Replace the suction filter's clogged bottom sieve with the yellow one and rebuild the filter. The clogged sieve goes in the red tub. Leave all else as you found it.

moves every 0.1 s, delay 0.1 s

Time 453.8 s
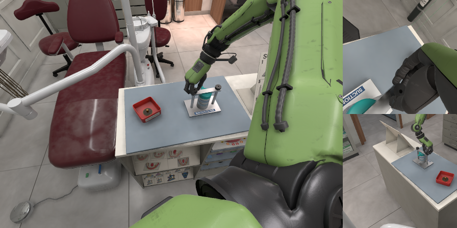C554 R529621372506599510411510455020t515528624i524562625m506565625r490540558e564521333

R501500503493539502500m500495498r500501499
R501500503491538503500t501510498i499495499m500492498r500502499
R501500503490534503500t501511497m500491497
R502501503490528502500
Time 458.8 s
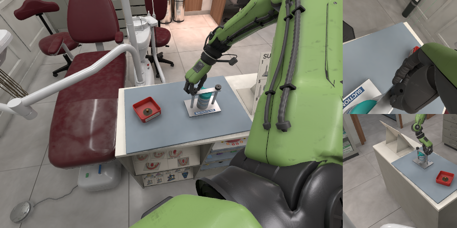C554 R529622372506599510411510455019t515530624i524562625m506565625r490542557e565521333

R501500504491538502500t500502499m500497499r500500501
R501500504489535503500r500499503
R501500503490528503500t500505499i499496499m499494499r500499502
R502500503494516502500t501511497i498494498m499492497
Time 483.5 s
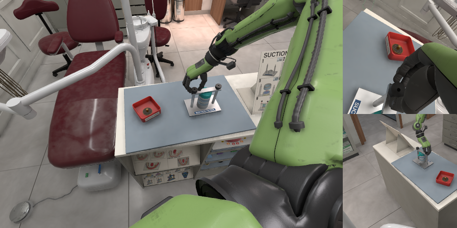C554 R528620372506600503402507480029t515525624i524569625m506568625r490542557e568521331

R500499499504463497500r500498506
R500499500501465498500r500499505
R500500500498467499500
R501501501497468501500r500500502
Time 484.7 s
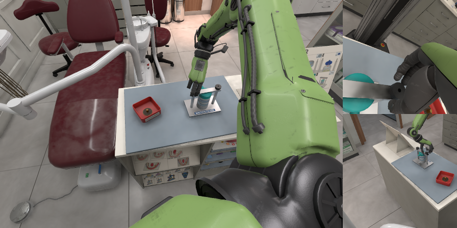C554 R529621372488599506475503403035t515522624i524572625m507572625r490540566e546528340

Rt500504500m500496500
R500500500500501500500i500495500m500496500
Rt500504500i500495500m500496500
R500500500500501500500m500496500
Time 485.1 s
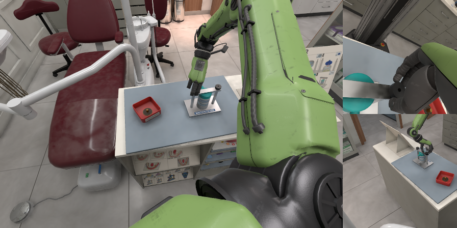C554 R529621372489599506474503403025t515526624i524566625m507567625r490540566e546528340

R499500500500501499500t500503500
R499500500500502499500t501508498i499496499m500497499
Rt503526491i498487496m499489495r500500497
R500500500500503499500t505539481i497480492m499482491
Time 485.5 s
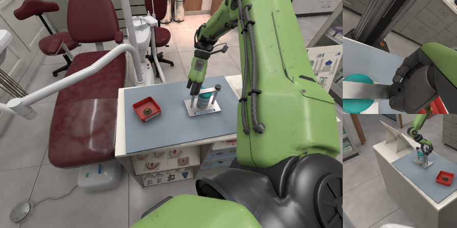C554 R529621372490599507472503404020t515529624i524564625m506565625r490540565e546528340

R499499499500512496500t505536483m499484492r500500497
R498499499501523493500t505533485m499484493r500500497
R498499498502529493500t505530488i497483494m499486495
R498499499503532495500t504526490i498486495m500489496r500500497
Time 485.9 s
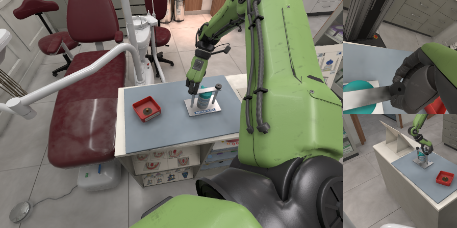C554 R529620372499600509451507413018t514530624i524564625m506563624r490540562e549525338

R499499499504534498500t504521493i498489497m500492498r500501497
R499499499503534501500t503516496i499492498m500495499
R500499500500535502500t503511497i499494499m500497500r500501497
R500499501497537503500t502509498i500495499m500498500
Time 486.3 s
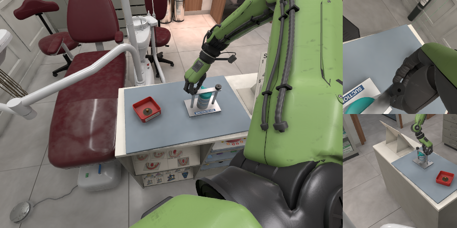C554 R528621372507599510411511455020t514529624i524564625m506564625r490541558e564521333

R500500502493538503500t502506498i499496499m500499499r500501498
R500500502490538503500t502504499i499497499m500499500r500501500
R500500502489535502500r500501501
R500499502490528502500t503508498i499495498m500497499r500500502
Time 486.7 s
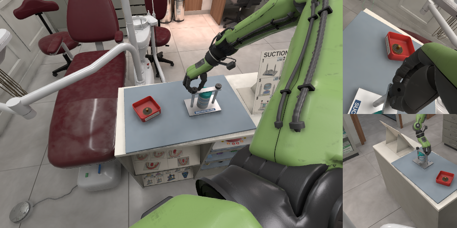C554 R528620372504600493400505508022t514528624i524564626m506565625r490542557e573522329

R500500501494516502500t503514497i499492498m500494498r500500501
Rt503516495i499491497m500493497r500500499
Rt503519494i499490497m500493497
Rt503517495
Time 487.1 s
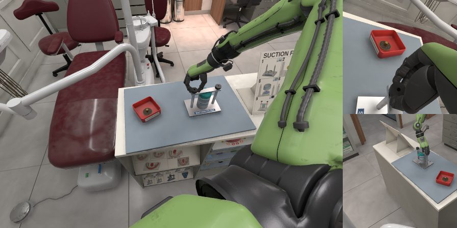C554 R528621372501599488403504522020t514529624i524564625m506564625r490542557e575523328

Rt502512496i499493498m500495498
Rt501504499i499498499m500498499
R499499499501498500500t500499500i500501500m500501500r500500501
R499499498505487499500t500498500i500502500m500502500
R499499498509474497500t500497500i500503500m500504500
R499499497511464497500t500496500i500504500m500504500
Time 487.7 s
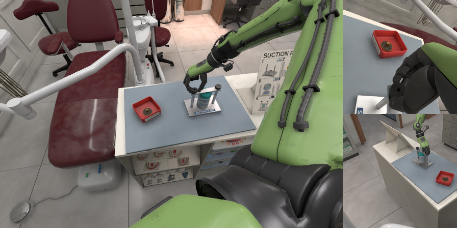C554 R528621372502600491401504514023t514527624i524566625m506565625r490542557e575523329

R499499498510460498500t500495500i500506500m500506500r500499504
R500498499507461498500t501497500i500504500r500499505
R501499500504463497500t501498500r500499505
R501499500501465498500r500499505
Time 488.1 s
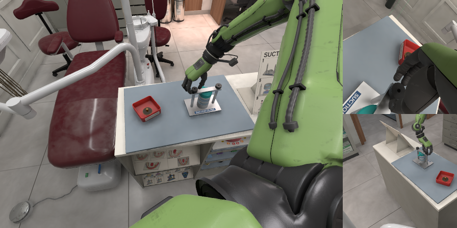C554 R528619372506599509409509460034t514523624i524571625m507572625r490541561e565521332

R500500499499467499500
R500501500497467501500
R501502501497468503500
R501502502497470507500
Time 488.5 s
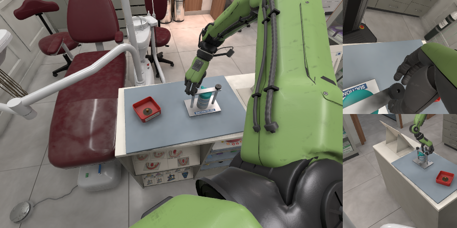C554 R529620372500600510447508416035t515522624i524571625m506572625r490540565e550525338

R501501501498474509500
R501500501499484506500
hold
hold
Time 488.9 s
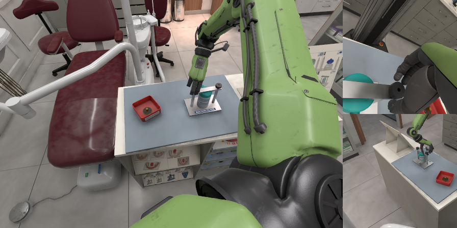C554 R529619372488599505474502403035t515522624i524571625m506572625r490540566e546527339

R499501500t500503500i500496500m500497500
Rt500504500i500495500m500496500
R500500500500501499500i500495500
Rt500503500i500495500m500496500
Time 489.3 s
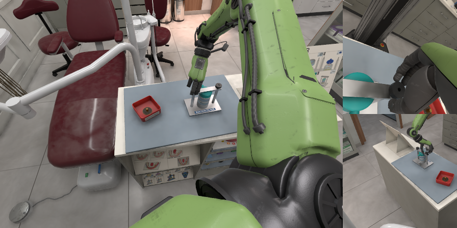C554 R528620372488599505475502403029t515525624i524568625m506569625r490540566e546528340

R500500500500501499500t500503500i500497500m500496500
R499500500500502499500m500496501
Rt500499500m500501500
R500500500501504499500t501514496i499491498m499495498r500500499
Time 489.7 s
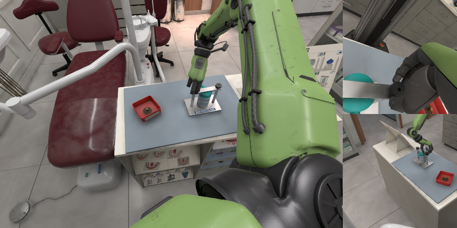C554 R528620373490599505473502404023t515527624i524565626m506566625r490540566e546528340

R499499500501513496500t503529489i497484495m499488494r500500497
R498499499502522493500t503530488i497484494m499487494
R498499499503528493500t504528489i497483494m500488495r500500497
R498499499503532495500t503525491i498485495m500490497r500500497
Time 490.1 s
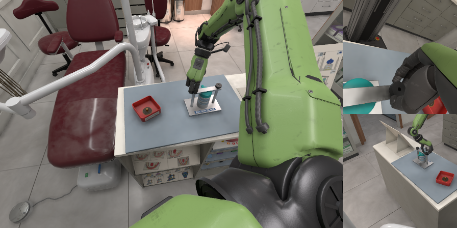C554 R528620372499600509451507413019t515530623i523564625m506564623r490541563e550524337

R499499499503534499500t503523492i498486495m500491497
R499499500502534501500t503520494i498489497m500494499r500500497
R499499500500535502500t502516495i498491497m500495498r500501497
R499499501497537502500t502513496i499492498m500497499
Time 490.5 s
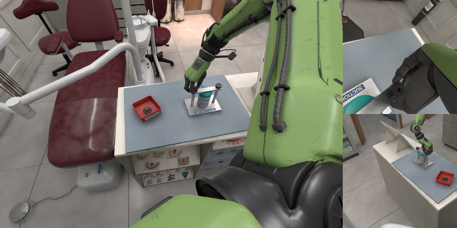C554 R528620372506599511418511443020t514529624i524563625m506563624r490541560e560521334

R499500502493538502500t502511497i499493498m500498499r500501498
R499500503491538502500t502510498i499494499m500498500r500501498
R499500503490534503500
R500500502490528503500t502513497i499493498r500501499
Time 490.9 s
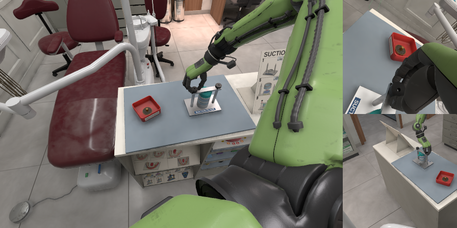C554 R528620373506600498400506496021t515528624i524563625m506564624r490542557e571522330

R500500502494516502500t502514496m500497499
R499500501t502513497m500498499
R499500500500501500500t501511497i499494498
Ri498495498m500499500
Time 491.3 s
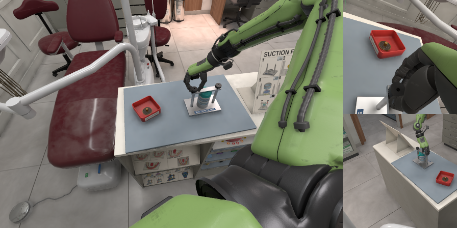C554 R528620373501599488403503522020t515528624i524563626m506563624r490543556e575523328

Rt501511497
Rt501509498i499496499
Rt500503500i500499500m500499500
R499499500501497499500t500499500i501501500m500501500
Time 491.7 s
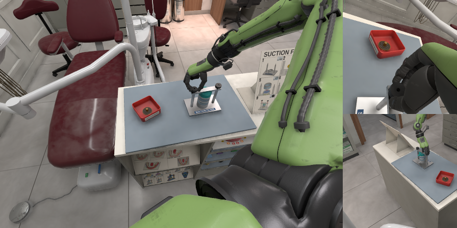C554 R528620373500599488403503523021t515527624i524563625m506564624r490543556e575523328

R499499499505486498500t500498500i500502500m500502500
R499500497509473497500t500497500i500503500m500504500
R500499497511464497500t500496500i500504500m500505500
R500498497511460498500i500507500m500505500r500498504
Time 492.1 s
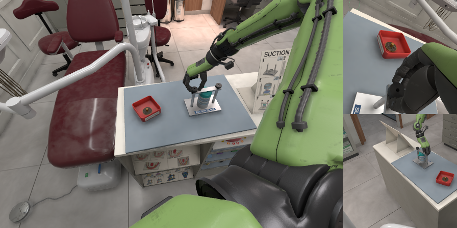C554 R528619372505600498400505496027t515524625i524565626m506566624r490543556e570521330

R500498498507460498500t500498500m500504501r500497506
R500499498504463498500r500498508
R500500499501466498500
R501500500498467499500m500501500r500500504
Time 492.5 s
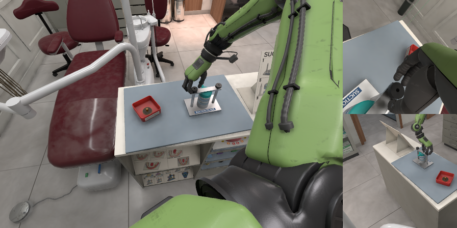C554 R528619372505599511419510442035t515521625i524572626m506571625r490540563e559521334

R501501501497467501500
R501501501497468503500
R501502501498470506500
R501502501498474508500
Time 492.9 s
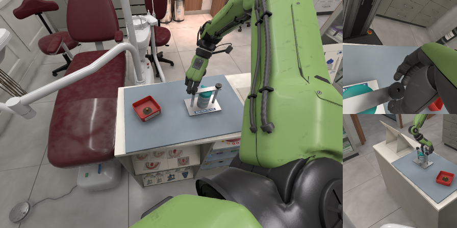C554 R528619372497600508456506410036t515521625i524572626m506572625r490540566e548526339

R501501500499484506500
hold
hold
Rt500505500i500495500m500496500
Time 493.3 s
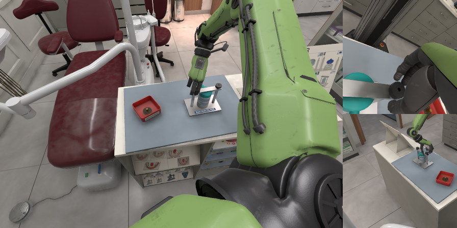C554 R528620372488599505475502403036t515521625i524572626m506572625r490540566e546527339

Rt500506500i500494500m500495500
Ri500494500m500495500
R500500500500501499500t500505500i500496500m500495500
Rt501512497i499494498m500494498r500500499
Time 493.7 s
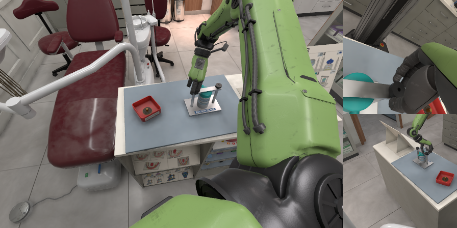C554 R528620372488599505474502403026t515526625i524566626m506567625r490540566e546527339

R500500500500501499500t503527490i498486495m499488495r500500497
R500499500500502499500t504536484i497482493m499484492
R499499500501504499500t503529488i498485495m499487494r500500497
R498499499501512496500t502520493i498489497m500490496r500500497
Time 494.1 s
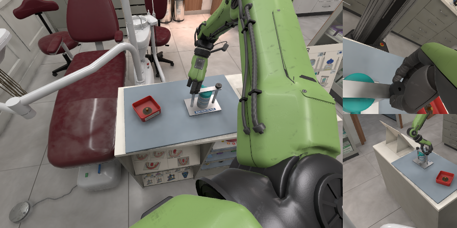C554 R529620372490599506471503404018t515531624i524564625m506564625r490540563e546527339

R498499498502522493500t501516495i498490498m500491497
R498499499503529493500t501514496i498492498m501494498r500500497
R498499499503532495500t501512497i499494499m500495499r500501497
R499499499503533498500t500509498i499496499m500497500
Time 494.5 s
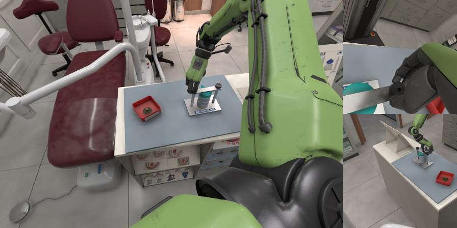C554 R528620372501600510446508416020t515529624i524563625m506564624r490540560e551524338

R499499500502534501500t500507498i499498499m500498500r500501498
R499499501500536502500t500506498i499499499m500499499r500501499
R499500501497537503500t501504499m500499500r500501500
R499500502494538503500t501505499r500500502
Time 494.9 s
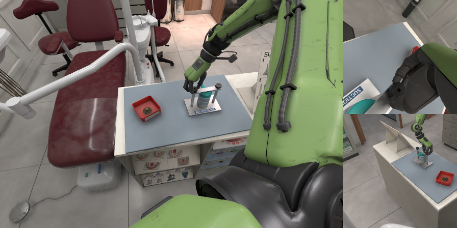C554 R528619372506599508408509462021t514528624i524564625m506565625r490542557e567521332

R499500503490538502500t501510498i500496499m500497499
R500500503489534502500t501515496i499494499m500494498r500501500
R500500503490528503500r500501498
R499500502494516502500t501515496i499494499
